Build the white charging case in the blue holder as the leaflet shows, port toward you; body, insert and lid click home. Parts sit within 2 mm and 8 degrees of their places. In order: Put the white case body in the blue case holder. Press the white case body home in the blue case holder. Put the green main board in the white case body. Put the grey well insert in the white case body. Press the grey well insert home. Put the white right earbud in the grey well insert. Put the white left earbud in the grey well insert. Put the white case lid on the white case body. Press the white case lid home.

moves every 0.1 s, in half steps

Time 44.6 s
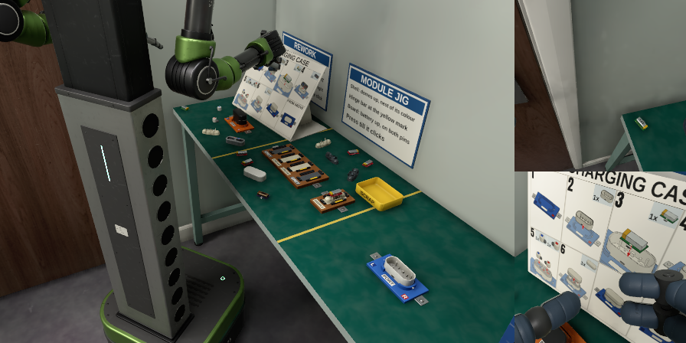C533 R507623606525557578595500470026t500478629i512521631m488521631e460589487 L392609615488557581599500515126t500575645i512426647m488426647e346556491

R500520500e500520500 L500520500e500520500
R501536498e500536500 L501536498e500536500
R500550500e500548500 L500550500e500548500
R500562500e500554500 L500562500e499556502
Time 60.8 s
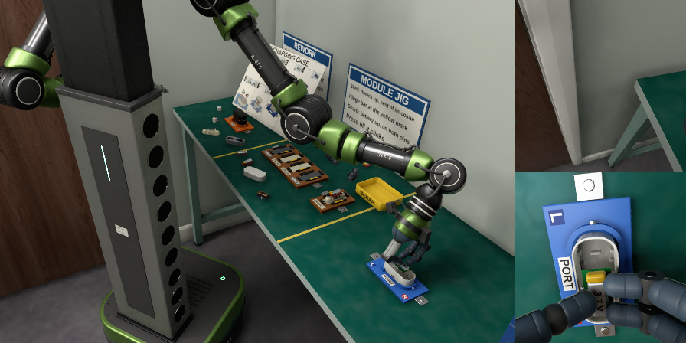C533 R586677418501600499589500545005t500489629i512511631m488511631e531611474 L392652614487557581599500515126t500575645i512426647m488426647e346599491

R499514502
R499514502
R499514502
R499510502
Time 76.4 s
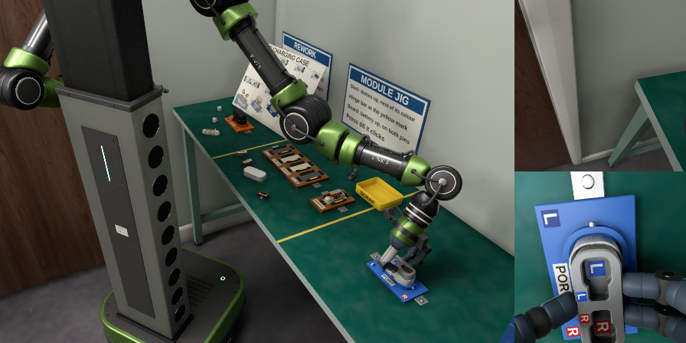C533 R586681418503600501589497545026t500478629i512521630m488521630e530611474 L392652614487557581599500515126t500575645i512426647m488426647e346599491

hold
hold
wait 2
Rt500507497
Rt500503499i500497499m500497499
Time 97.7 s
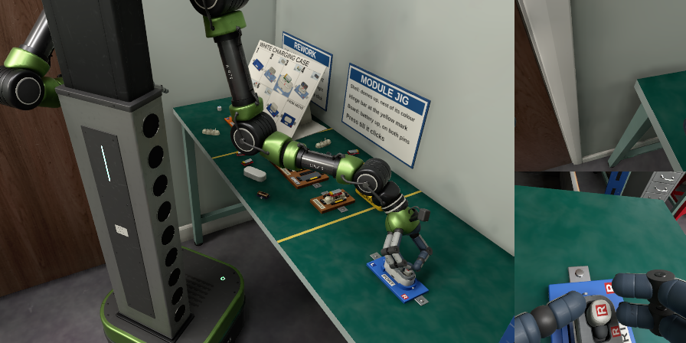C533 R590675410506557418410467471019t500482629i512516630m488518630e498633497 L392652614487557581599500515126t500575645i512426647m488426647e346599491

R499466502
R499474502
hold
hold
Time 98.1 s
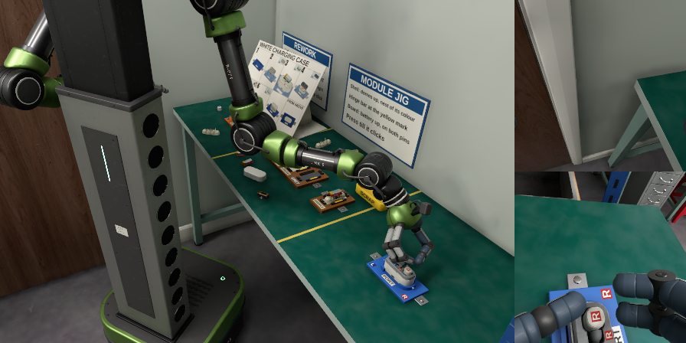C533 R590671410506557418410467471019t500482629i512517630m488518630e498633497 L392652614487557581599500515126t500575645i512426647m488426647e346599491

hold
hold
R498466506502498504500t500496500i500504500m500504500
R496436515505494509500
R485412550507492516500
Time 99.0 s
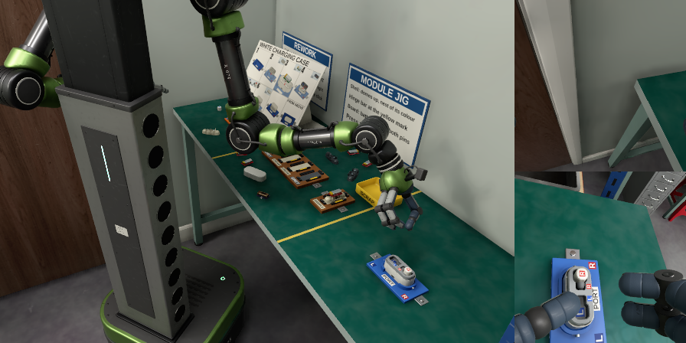C533 R584656428504564423418458461027t500478629i512521630m488522630e493635502 L392652614487557581599500515126t500575645i512426647m488426647e346599491

R440500671520478526500
R440506671522474526500
R440506671525470526500
R440506671528466526500
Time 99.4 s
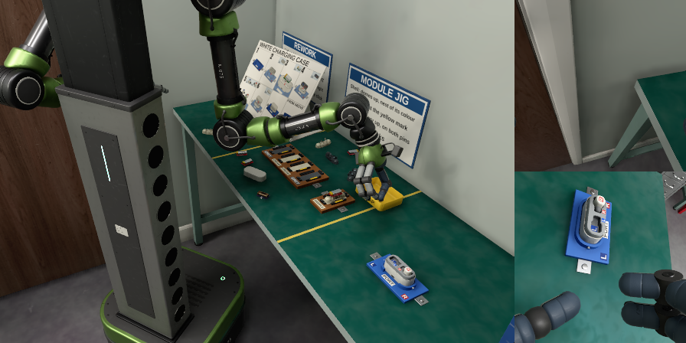C533 R575657455505572431431453446027t500478629i512521630m488522630e483636509 L392652615487557581599500515126t500575645i512426647m488426647e346599491

R439506670529462524500
R440508668531458523500
R438506667532454521500
R438506664533450519500
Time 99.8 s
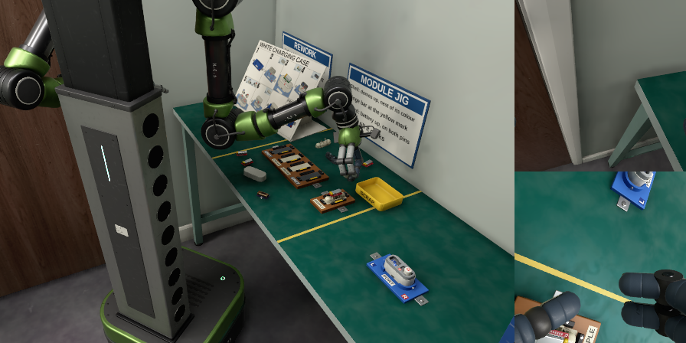C533 R566658482509583445451456425027t500478629i512521630m488522630e473637511 L392652615487557581599500515126t500575645i512426647m488426647e346599491

R435504661534446518500
R432504659536444516500
R432504656536442516500
R429504653535440514500
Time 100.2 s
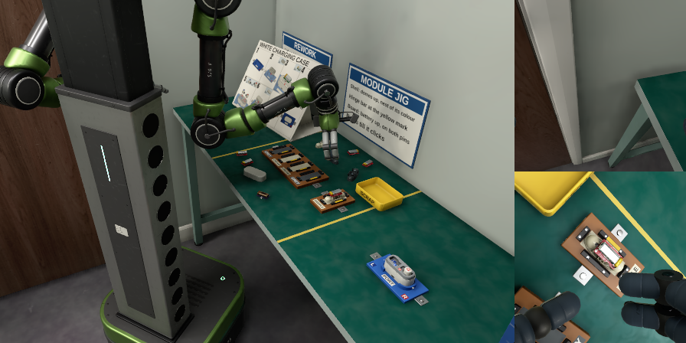C533 R556659507515592464480468408027t500478629i512521630m488522630e465636510 L392652615487557581599500515126t500575645i512426647m488426647e346599491

R427504652535438514500
R425502651535436511500
R422500648536434509500
R422500646536432509500
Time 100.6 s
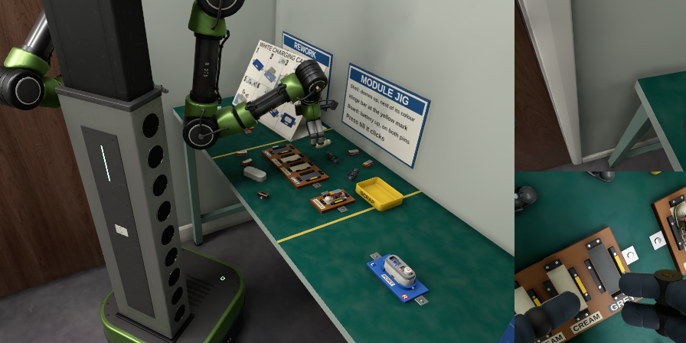C533 R544659532518598487515485402027t500478629i512521630m488522630e459635507 L392652615487557581599500515126t500575645i512426647m488426647e346599491

R419500643536432509500
R417500642536432509500
R415500642535432508500
R412498642533430507500
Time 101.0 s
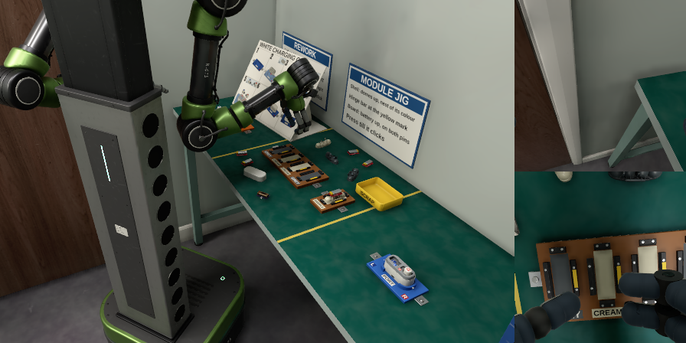C533 R531659555514598512550503413027t500478629i512521630m488522630e458634503 L392652615487557581599500515126t500575645i512426647m488426647e346599491

R410498641533430504500
R407498639533432501500
R404498639533432498500
R403496638532434495500
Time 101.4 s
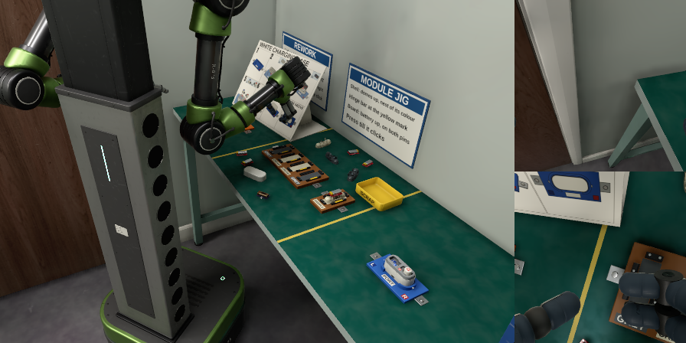C533 R517658577505595531578516440027t500478629i512521630m488522630e463635499 L392652615487557581599500515126t500575645i512426647m488426647e346599491

R400496638532434493500
R397496638529436490500
R394496638529438487500
R394494638528440484500
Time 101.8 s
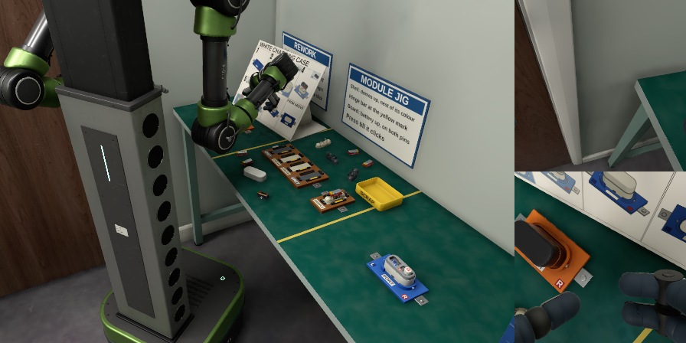C533 R501657599497589546595517474027t500478629i512521630m488522630e471636502 L392652615487557581599500515126t500575645i512426647m488426647e346599491

R393494637528442482500
R392494639526444480500
R390494640525446479500
R389494642526448478500
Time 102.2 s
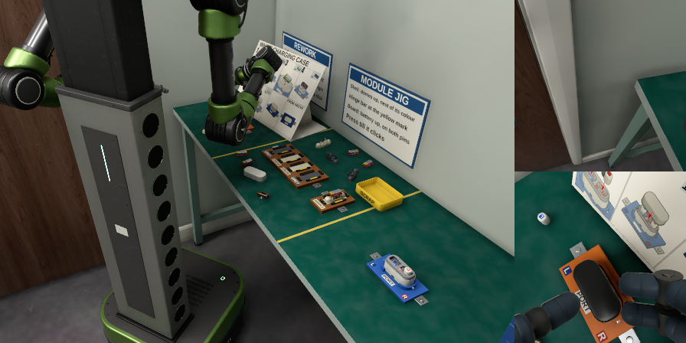C533 R484656621490582556599508506027t500478629i512521630m488522630e478637514 L392652615487557581599500515126t500575645i512426647m488426647e346599491

R389496642525450476500
R390508640525454476500
R394524636523458475500
R408564616523462475500
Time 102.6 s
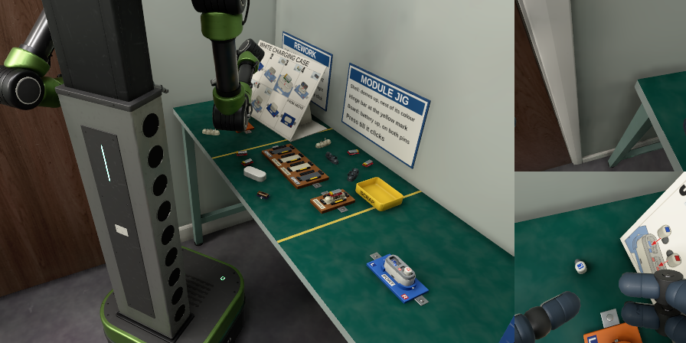C533 R467657643485576563595492532027t500478629i512521630m488522630e480634531 L392652615487558581599500515126t500575645i512426647m488426647e346599491

R425598588522468477500
R451618553518474481500
R473612524514480486500
R489578507
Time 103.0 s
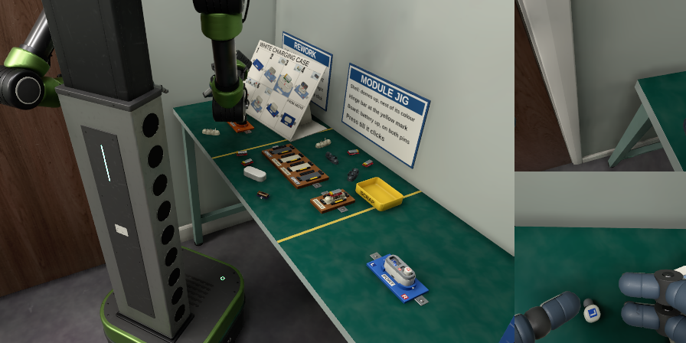C533 R457673655483572568587478545027t500478629i512521630m488522630e478632539 L392652615487558581599500515126t500575645i512426647m488426647e346599491

hold
R500516497
R500506497501500498500
hold
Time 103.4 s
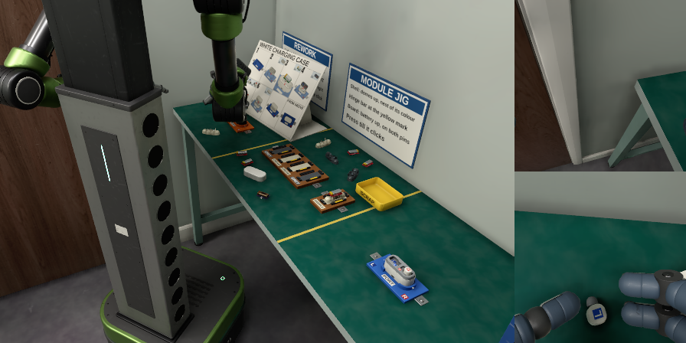C533 R457678655483571569585476547027t500478629i512521630m488522630e478632539 L392652615487558581599500515126t500575645i512426647m488426647e346599491

R500500500
hold
hold
R501498498
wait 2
R504516498500502500500
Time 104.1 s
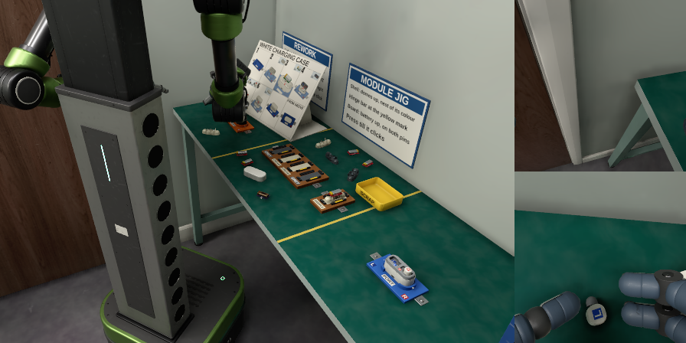C533 R457679655483570569585475546027t500478629i512521630m488522630e478632539 L392652615487558581599500515126t500575645i512426647m488426647e346599491

R505532497
R505542497
R503538497
R501526498
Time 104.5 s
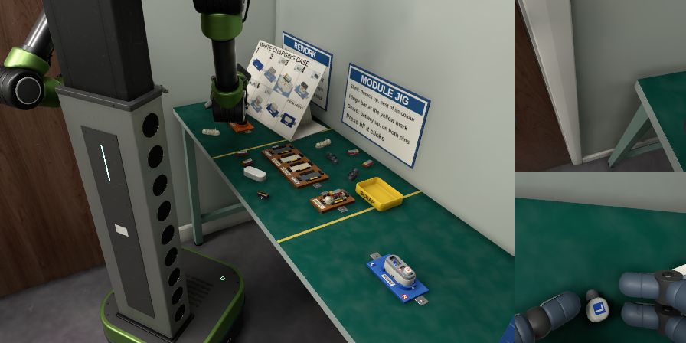C533 R457684655484571569586475546027t500478629i512521630m488522630e478632539 L392652615488558581599500515126t500575645i512426647m488426647e346599491

hold
hold
Rt500504500i500496500m500496500
Rt500505500
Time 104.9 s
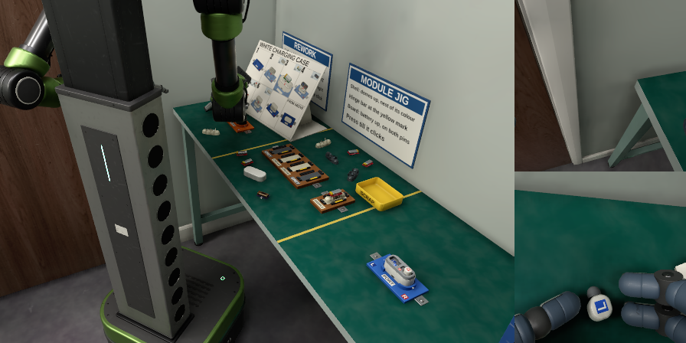C533 R457686655483571569585475546026t500478629i512521630m488521630e478632539 L392652615488558581599500515126t500575645i512426647m488426647e346599491

Ri500495500m500496500
Rt500505500i500495500m500496500
Rt500505500i500495500m500496500
Rt500505500i500495500m500496500
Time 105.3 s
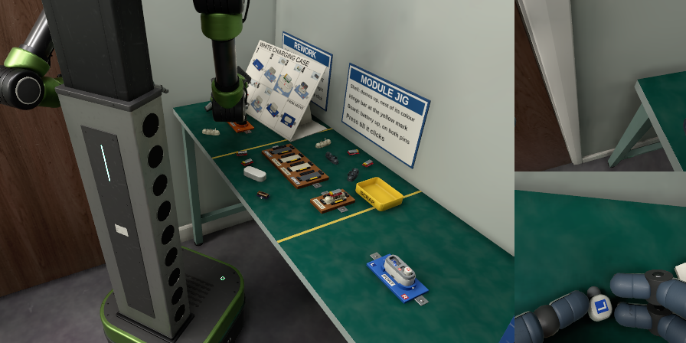C533 R457686655484571569585475546014t500484629i512515630m488516630e478632539 L392652615487558581599500515126t500575645i512426647m488426647e346599491

Rt500505500i500495500m500496500
Rt500499500i500495500m500501500
Rt500499500i500495500m500501500
Ri500495501
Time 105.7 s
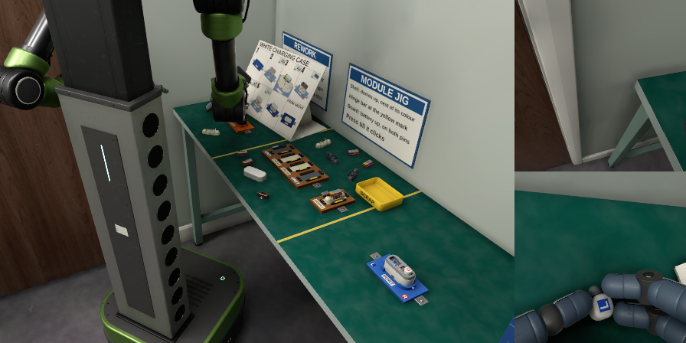C533 R457686655484571569585475546010t500486630i512509630m488516631e478632539 L392652615488558581599500515126t500575645i512426647m488426647e346599491

Ri500495500
Rt500502499i500500499m500498499
Rt500505498i500499498m500496499
Rt500505497
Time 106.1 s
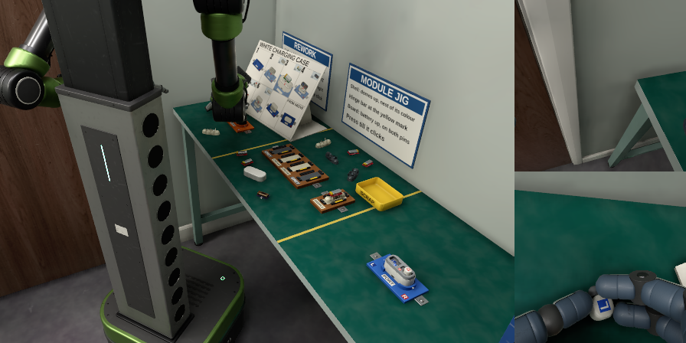C533 R457686655484571569585475546007t500487629i512506630m488515630e478632539 L392652615487558581599500515126t500575645i512426647m488426647e346599491

Rt500504498m500496499
Ri500499500
Rm500495498
hold
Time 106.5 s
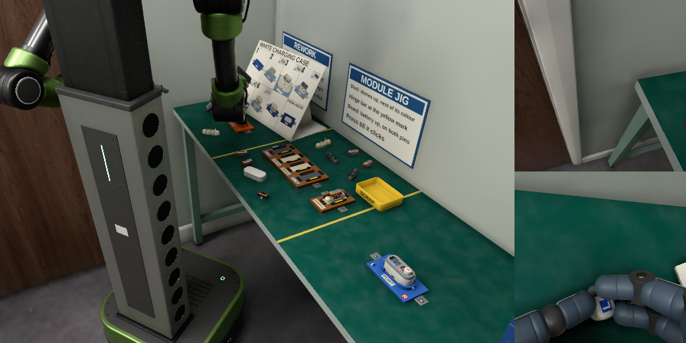C533 R457686655484571569585475546005t500488628i512505629m488515631e478632539 L392652615488558581599500515126t500575645i512426647m488426647e346599491

hold
R505468504499500502500
R509434508500502503500
R522392502510506503500
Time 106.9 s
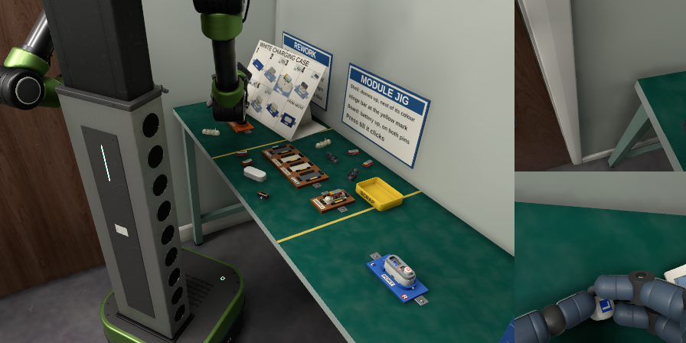C533 R458680656483570569586476545005t500488628i512505629m488515631e478632539 L392652615487558581599500515126t500575645i512426647m488426647e346599491

R535372482519512502500
R557380446520520501500
R579404410516526500500
R596440382506532499500
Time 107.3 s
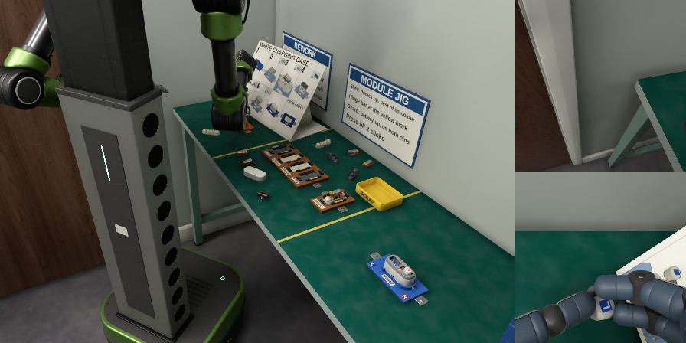C533 R468662648491564577590473533005t500488628i512505629m488515631e479635529 L392652615488558581599500515126t500575645i512426647m488426647e346599491

R606470367497536500500
R610490363489540501500
R611498361484544500500
R612500364480546502500
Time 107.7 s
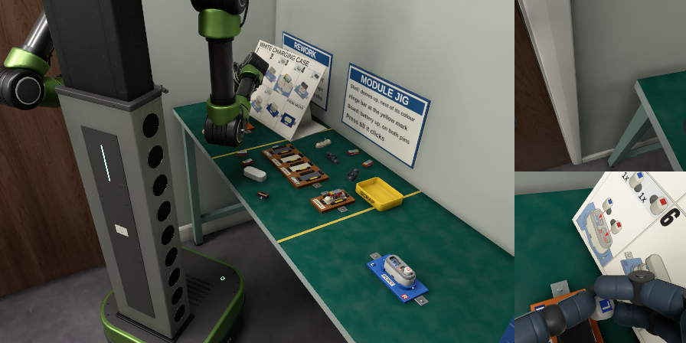C533 R485660626507568573596475515005t500488628i512505629m488515631e477637509 L392652615488557581599500515126t500575645i512426647m488426647e346599491

R610500363477548502500
R609500364475550503500t500502500m500495497
R609502364473552501500
R608502366472554500500
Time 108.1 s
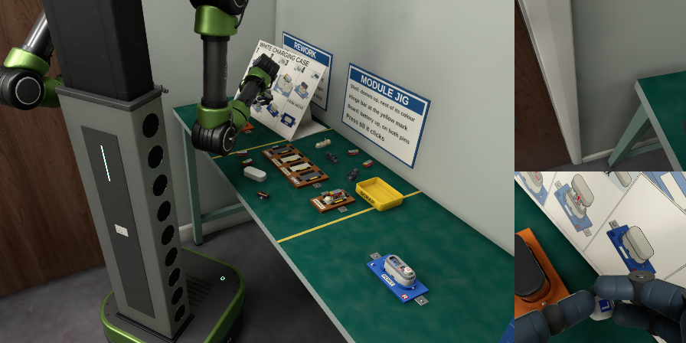C533 R503660605523577560597477492005t500488629i512505629m488515630e471635497 L392652615488557581599500515126t500575645i512426647m488426647e346599491

R605502366470558502500
R600500365470562502500
R598500365470566502500
R595500366472568500500
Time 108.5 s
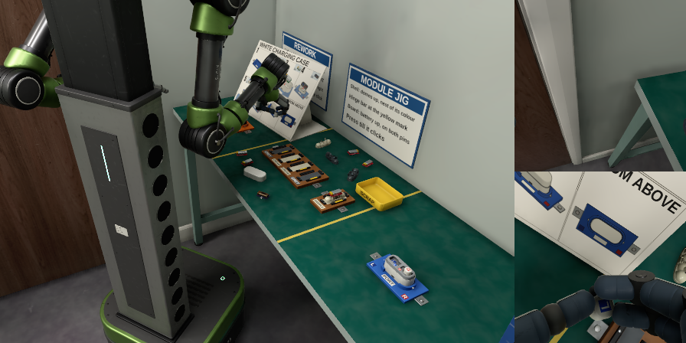C533 R520660583539584537590474465005t500488629i512505629m488515630e463634492 L392652615488557581599500515126t500575645i512426647m488426647e346599491

R592500366472572500500
R588500368473576498500
R584500369474578497500
R580500371475582495500
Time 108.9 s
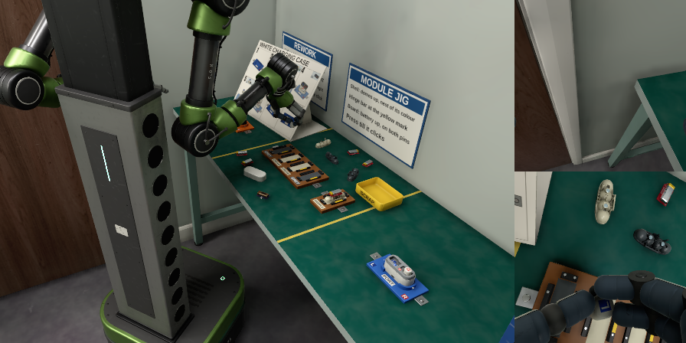C533 R534659561548587507569467436005t500488629i512505629m488515630e458633493 L392652615488557581599500515126t500575645i512426647m488426647e346599491

R577500372478584495500
R574500372481586492500
R571500372482586490500
R568502370483586489500
